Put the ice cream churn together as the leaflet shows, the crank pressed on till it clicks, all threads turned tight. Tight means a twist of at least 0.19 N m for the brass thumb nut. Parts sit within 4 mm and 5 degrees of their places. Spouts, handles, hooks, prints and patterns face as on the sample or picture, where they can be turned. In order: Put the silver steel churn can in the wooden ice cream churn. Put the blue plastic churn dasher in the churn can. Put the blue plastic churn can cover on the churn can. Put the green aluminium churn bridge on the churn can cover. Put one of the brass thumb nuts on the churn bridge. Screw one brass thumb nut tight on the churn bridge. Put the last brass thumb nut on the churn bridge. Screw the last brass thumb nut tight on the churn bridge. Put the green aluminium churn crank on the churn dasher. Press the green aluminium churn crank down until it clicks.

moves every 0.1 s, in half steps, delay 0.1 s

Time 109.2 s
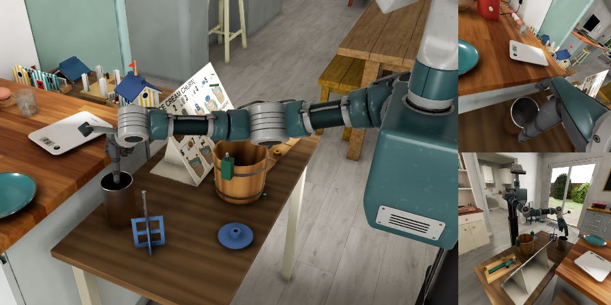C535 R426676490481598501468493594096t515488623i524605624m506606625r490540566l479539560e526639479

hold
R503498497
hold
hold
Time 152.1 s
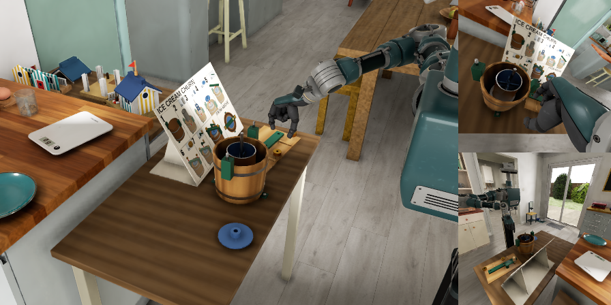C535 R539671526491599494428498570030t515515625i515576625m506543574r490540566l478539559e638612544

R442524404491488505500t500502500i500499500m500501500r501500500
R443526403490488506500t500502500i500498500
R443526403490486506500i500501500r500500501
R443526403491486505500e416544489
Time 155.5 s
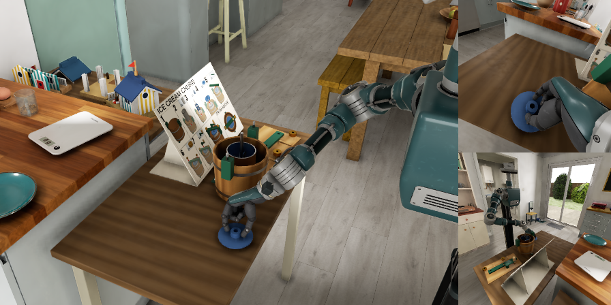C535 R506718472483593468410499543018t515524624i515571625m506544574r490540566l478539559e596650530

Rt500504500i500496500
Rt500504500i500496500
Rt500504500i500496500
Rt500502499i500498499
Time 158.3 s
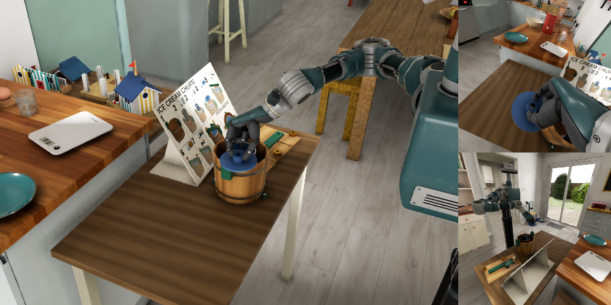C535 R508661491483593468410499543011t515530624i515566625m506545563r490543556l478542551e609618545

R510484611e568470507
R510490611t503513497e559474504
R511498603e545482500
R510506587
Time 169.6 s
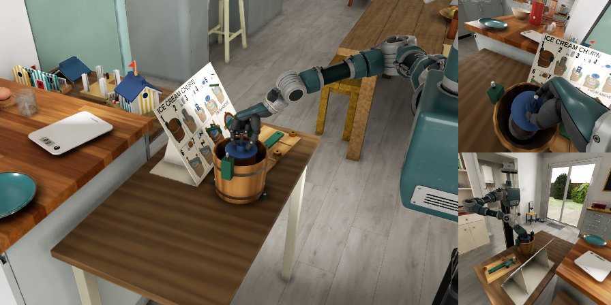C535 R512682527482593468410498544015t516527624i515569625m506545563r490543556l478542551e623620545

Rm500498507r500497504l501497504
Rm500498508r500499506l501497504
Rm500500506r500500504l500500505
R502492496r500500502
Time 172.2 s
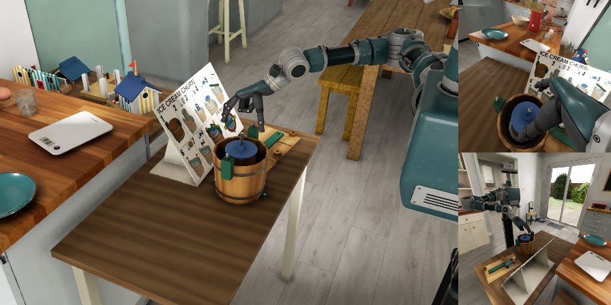C535 R512664527482593468410498544096t516488623i524605624m506606625r490540566l478539560e625615546

R509504516501500499500t500512501i500485501m500488500
R519510534504502496500t500515501i500487500m500488500
R528514553507502496500t500513500i500487500m500488500
R538518573509504495500t500513500i500488500m500488500
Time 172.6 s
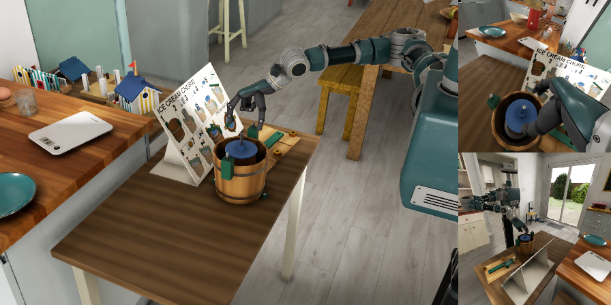C535 R515666532483594469410498544071t515503624i523587625m506590625r490540566l478539560e626614545

R543520588510506494500t500512500i500495500m500489500
R547524595512506492500t500505500i500496500m500495500
R547526595512506492500t500503500m500496500
R547526595512506492500i500499500m500499500
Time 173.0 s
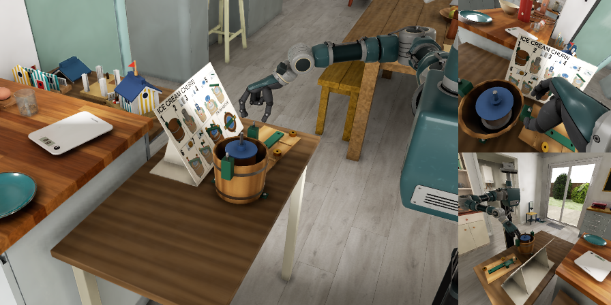C535 R525671553487597477412499547049t515514624i523578625m506578625r490541566l478539560e634613544

R547524595512506492500t500510499i500495500m500494499r500500498l501500499
R545530593512504492500t500501500i500499500m500499500r500499500l501500500
R546540591513506494500t500500501
R542554583515506492500t500497500r500500501e491506502
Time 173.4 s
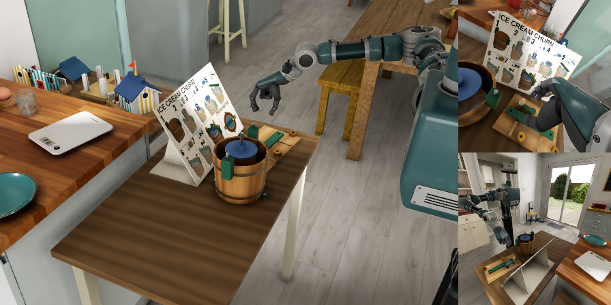C535 R533676571491598484413500550042t515518624i523575625m506575625r490540566l479539559e636612544

R538568573515506492500e484508503
R526582557515506492500
R520594541513508491500
R513592523513506491500
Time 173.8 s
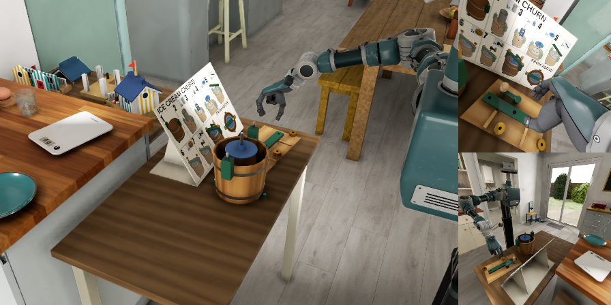C535 R540694587497600495416500555045t515517624i523576625m506576625r490540566l479539560e632616544

R506580510510504494500
R503556500507504496500
R503534497
R502514496
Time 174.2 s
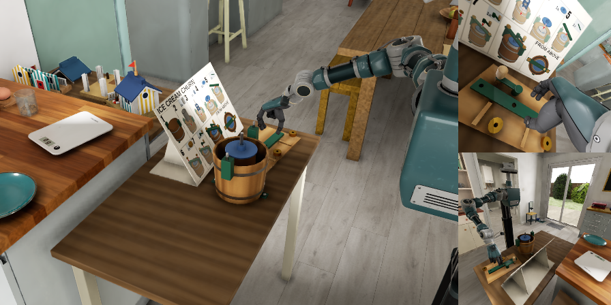C535 R541706589500600500418500557045t515517624i523576625m506576625r490540566l479539560e628620544

R502504496503500500500
hold
hold
hold
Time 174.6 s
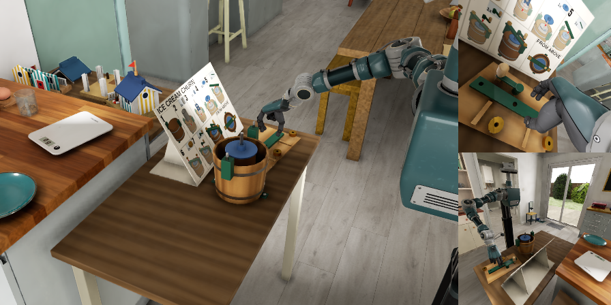C535 R541708589500600501418500557045t515517624i523576625m506576625r490540566l479539560e628621544

R500506497
R500516497
R502528496
R502534496
R502534496
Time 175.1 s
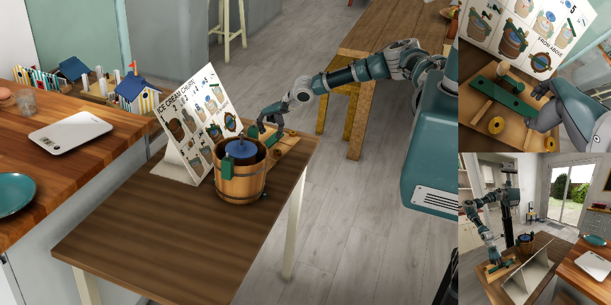C535 R541711589500600501418500557045t515517624i523576625m506576625r490540566l479539560e626623544

R499530496
R500526494501500499500
R502518496
R502508496
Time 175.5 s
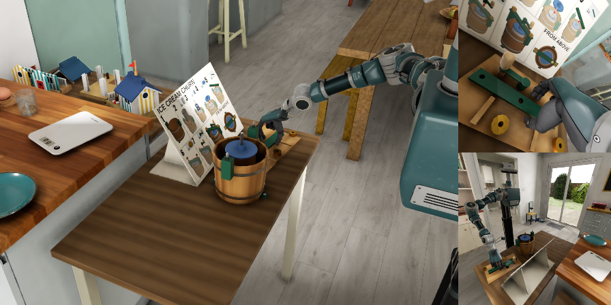C535 R541718589501600501418500557045t515517624i523576625m506576625r490540566l479539560e623626543

hold
Rm500501500
Rt500503500i500498500m500498500
Rt500505500i500495500m500495500
hold
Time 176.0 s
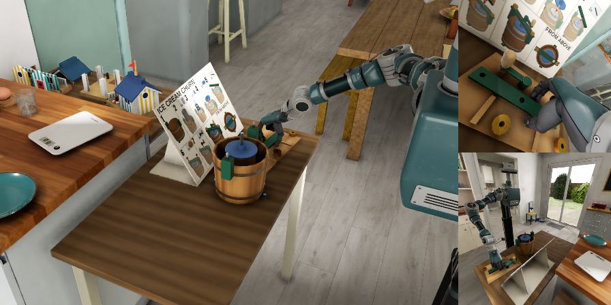C535 R541719589501600502418500557043t515518624i524576625m506575625r490540566l479539560e623627543

Rt500504500i500495500m500495500
Rt500504500i500495500m500495500
Ri500495500
Rt500504500i500495500m500495500
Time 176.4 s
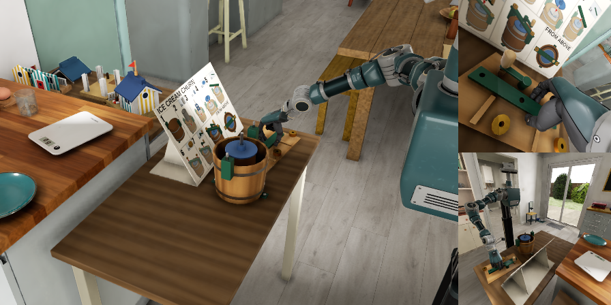C535 R541719589501600502418500557032t515522624i524570625m506568625r490540566l479539560e623627543

Rt500504500i500495500m500495500
Rt500499500i500494500m500501500
Ri500494500m500501500
Rt500511498i499495498m500494498r500500499l500500499
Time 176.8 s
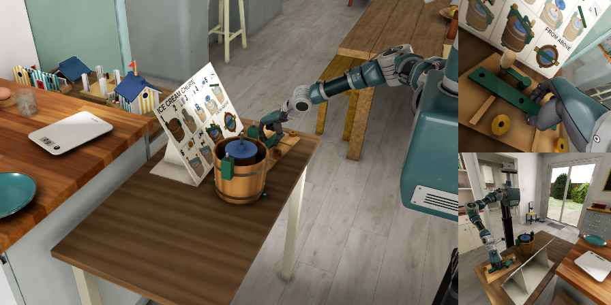C535 R541719589500600502418499557030t515521624i524566626m506567626r490540566l479539560e623626543

Rt502524494i499491497m500489496r500500497l500500497
Rt503531490i498487495m500486494
Rr500500497l501500497
Ri498486496r500500497
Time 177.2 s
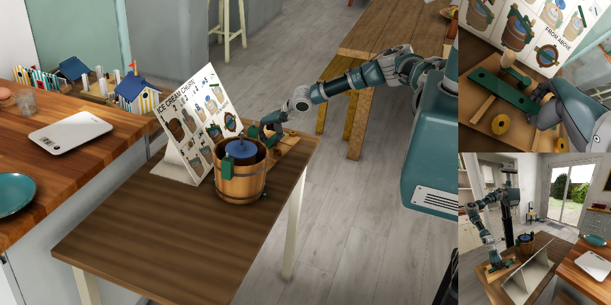C535 R541719589501600502418500557026t515524624i524565625m507565625r490540563l479540557e623627543

Rr500500497l500500498
Rr500500497l500500498
R502500496
R502490496r500501497l500501498
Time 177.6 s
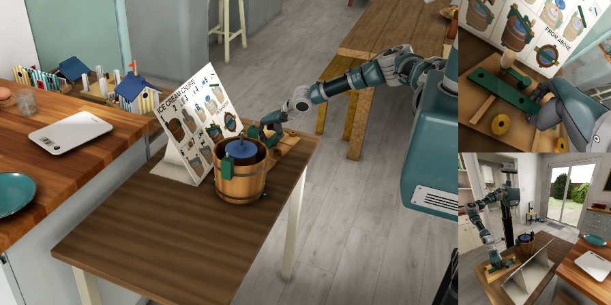C535 R541719589501600502418500557026t515524624i524565625m507565625r490540560l479540554e623627543

R502476496
R499450496
R499424496i498486495r499501499l500501498
R502400496500498500500
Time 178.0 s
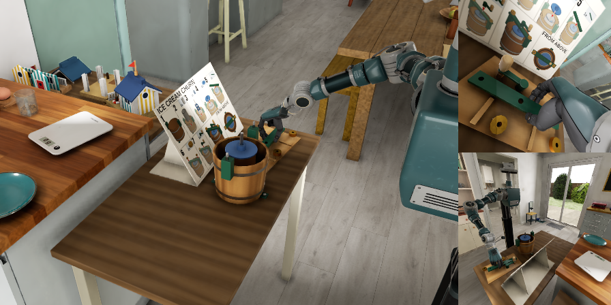C535 R541713589501600501418500557026t515524624i524565626m507565625r490541557l479541553e625624544

R502386496500496500500
R500378494r500501499
R499378496500496500500
R499380493499494501500
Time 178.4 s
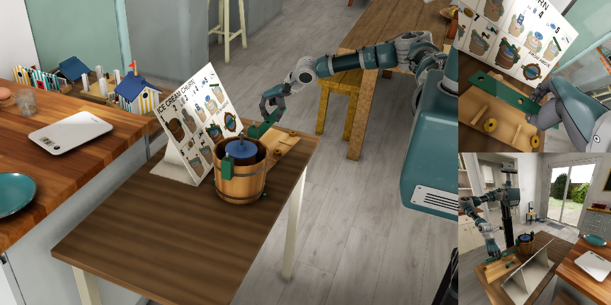C535 R541690589501600502417500555026t515524624i524565625m507565625r490542556l478541551e633616544

R495382488
R489386472500496500500
R481394455500494500500
R469414432500494500500e500482503
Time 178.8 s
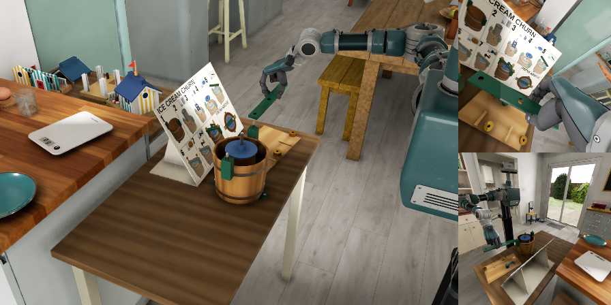C535 R540667586500600502415499552026t515524624i524565625m507565625r490542556l478541551e638610544

R460438413500494500500
R452466398500494500500
R451488394497494500500
R450500392497496500500
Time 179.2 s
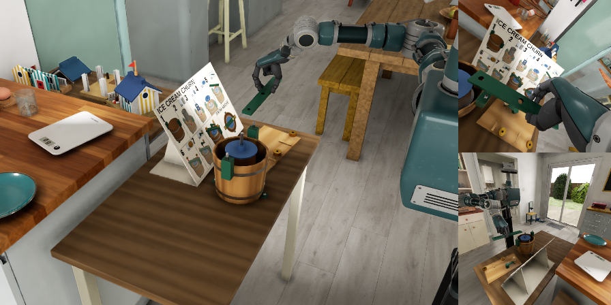C535 R530657565500600502412499548026t515524624i524565625m507565625r490542556l478541551e634609545

R451506391500496500500
R451512391500496500500
R454516394499494501500e449512505
R459520408
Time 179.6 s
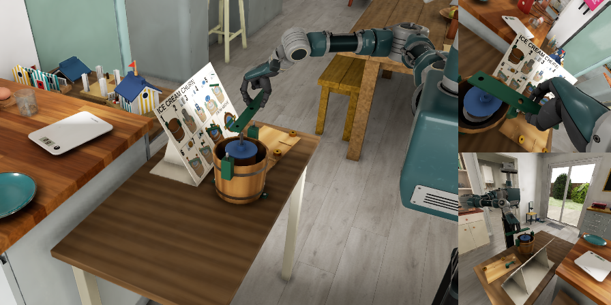C535 R521659547500600502411500546026t515524624i524565625m507565625r490542556l478541551e627611546

R468520424499496501500
R479522449t504529490r500501499
R490520474
R498512489
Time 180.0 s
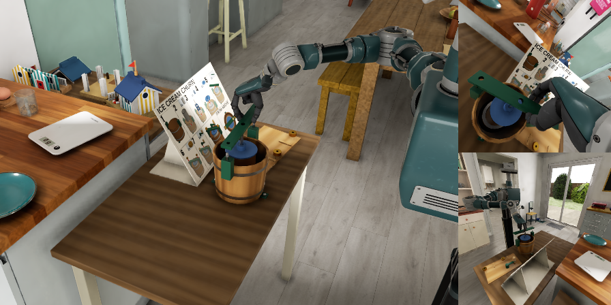C535 R515664533500600501410499544026t516524624i524565625m507565625r490543556l478541551e617614546

hold
R500496497500498500500
R500496497
hold
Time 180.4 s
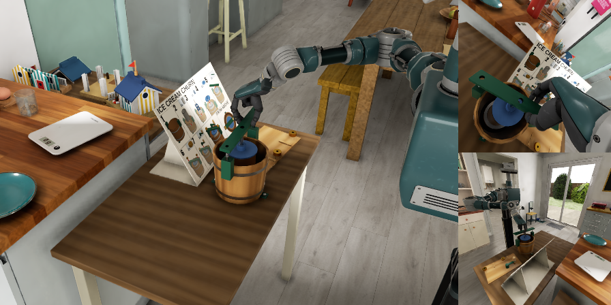C535 R515665533500600501410499544026t516524624i524565625m507565625r490543556l478541551e617615546

hold
hold
hold
hold
R501498499499500501500
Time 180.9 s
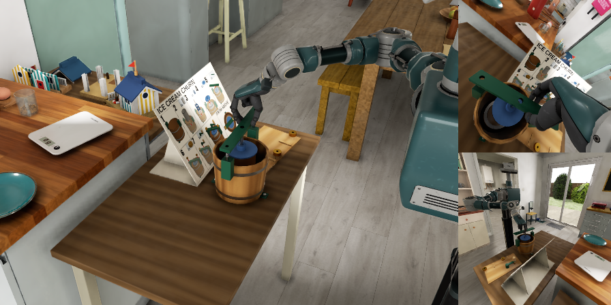C535 R515665533500600501410499544026t516524624i524565625m507565625r490543556l478541551e617615546

R501502499496500501500
R503506500493498504500
R501508501488498505500
R501508501488498505500
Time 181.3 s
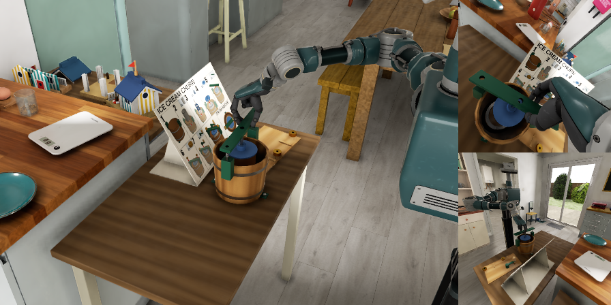C535 R515666533498600498410500543026t516524624i524565625m507565625r490543556l478541551e618615546

R501508499493498504500
R500508497494498502500
R500508497
R500508497
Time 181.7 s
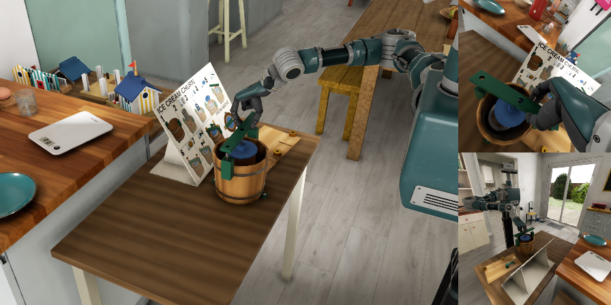C535 R515668534496600492409500542026t516524624i524565625m507565625r490543556l478541551e620615546

R502510496
R502510496
R500510497
R500508497
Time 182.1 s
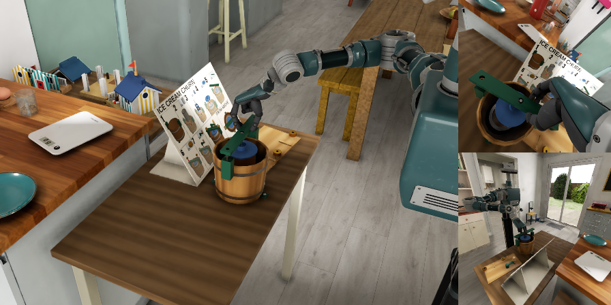C535 R515670534497600492409500542026t516524624i524565625m507565625r490543556l478541551e620616546

R500508497
R502508496
R500508497t502529491m498487496
R500508497
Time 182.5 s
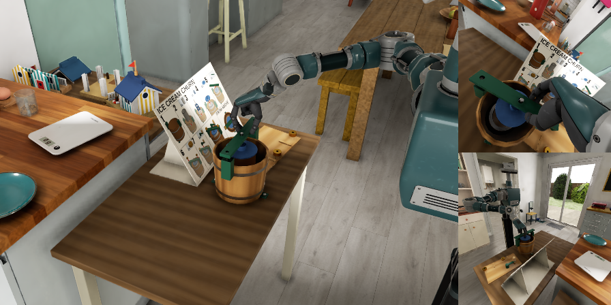C535 R515673534497600492409500542026t516524624i524565625m507565625r490543556l478541551e620617546

R500510497
R502510496
R502508496
R501508499
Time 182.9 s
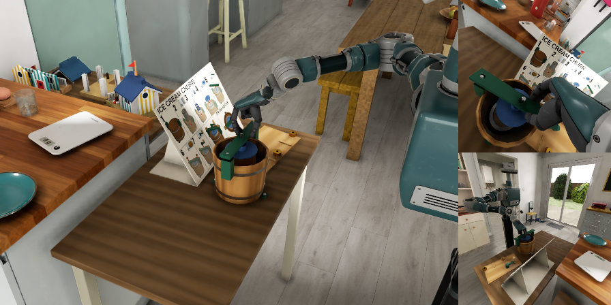C535 R514675533497600492409500542026t516524624i524565625m505565625r490543556l478541551e619618545

R501508499
R501508499
R501508499
hold
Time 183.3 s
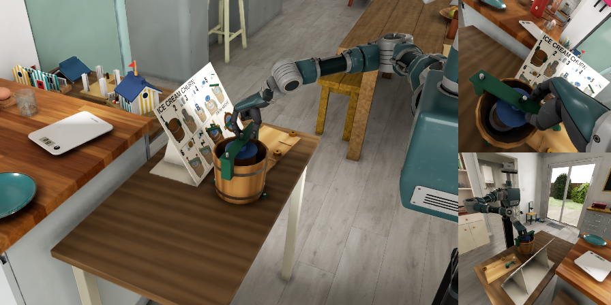C535 R514677534496600492409500542026t516524624i524565625m505565625r490543556l478541551e619618545

R500498497500500500500
hold
hold
R503498497
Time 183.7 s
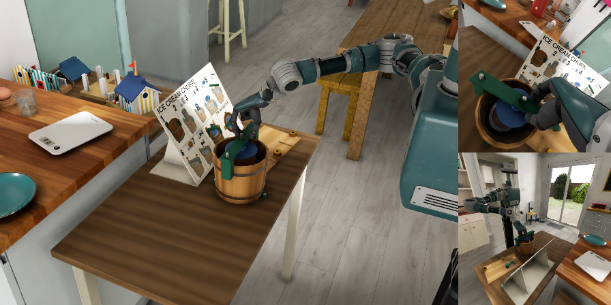C535 R514677534496600492409500541026t516524624i524565625m505565625r490543556l478541551e619618545

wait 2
Rt501528491i498487496m500488496
R503500497t500514497i499494498m500494498
Rt500499500i501500500m500499500
Ri500501500m500501500
Rt500499500i500501500m500502500
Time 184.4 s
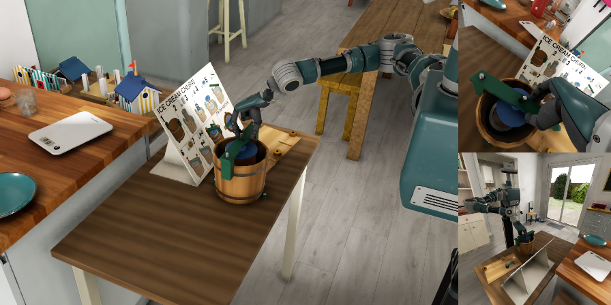C535 R514676534496600492409500542029t516522625i525566626m505565625r490543556l478541551e619618545

Rt500499500i500502500m500502500
R500500497t500497500i500503500m500503500
Rt500493500i500508500m500509500r500499502l501498502
Rt499496500r500498506l500498505
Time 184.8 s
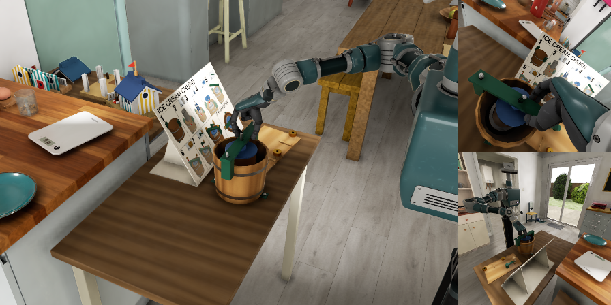C535 R515677534496600492409500542037t516518625i524571626m505571626r490542556l478541551e619618545

Rt499499500m501505500r500499504l500499504
Ri499502500r500499507l500501504
R500494497l501500504
R500486497t500501500r500499504l501499504
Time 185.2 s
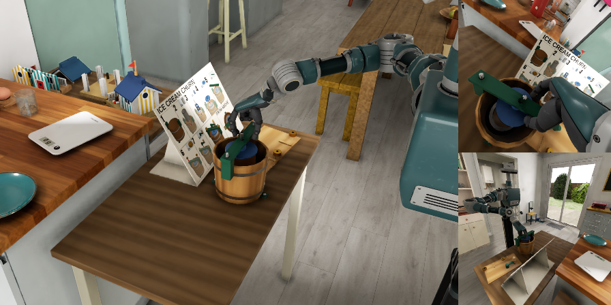C535 R514677534496600492409500542043t515517625i524576626m506576626r490540564l478540557e619618545

R500472497r500500502
R502456496
R502446496
R502444496
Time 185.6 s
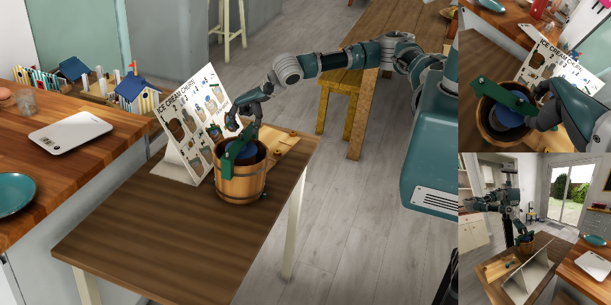C535 R514670534496600492409500542043t515518625i523576626m506576626r490540566l479539559e620617546

R500452497
R500466497
R500482497
hold
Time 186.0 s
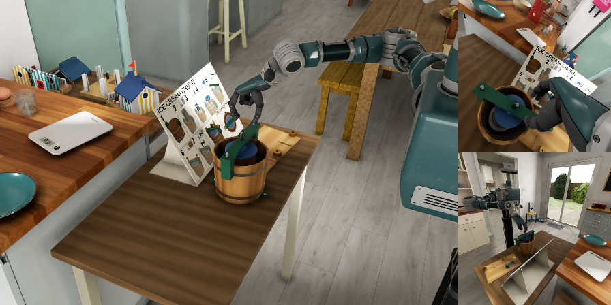C535 R515662533496600492409500542043t515518625i523576626m506576626r490540566l479539559e620615546

hold
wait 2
Rt500496501i500505501m499495497
Rt500487501i497515501m499479485
Rt500477500i495523500m499473469
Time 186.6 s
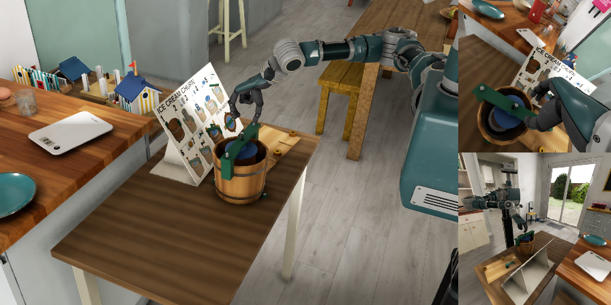C535 R514662533496600492409500542047t515513626i523583627m506566620r490540566l479539559e620614546

Rt500476497i494522497m500477457
Rt500484497i494514497m501491471
Rt500492498m501496486
Rm501499494
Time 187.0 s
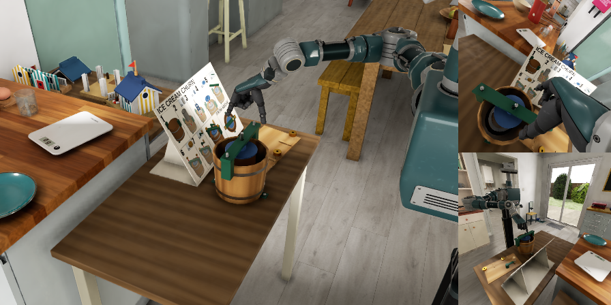C535 R514662533496600492409500542069t515490623i516604624m506545580r490540566l479539559e620614546

Rm500499495
hold
hold
hold
R508500506501502499500t500502501i500494502
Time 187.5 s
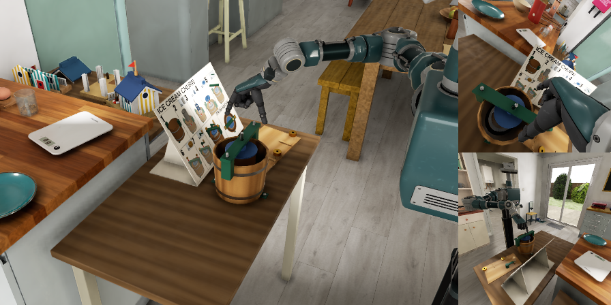C535 R514662533496600492409500542072t515488623i515606624m506543574r490540566l479539559e620614546

R516504515501504499500t500507502i500487502
R531510532501508499500t500512501i500484501
R543514545501512499500t500513501i500488500
R557518561503516500500i500490500
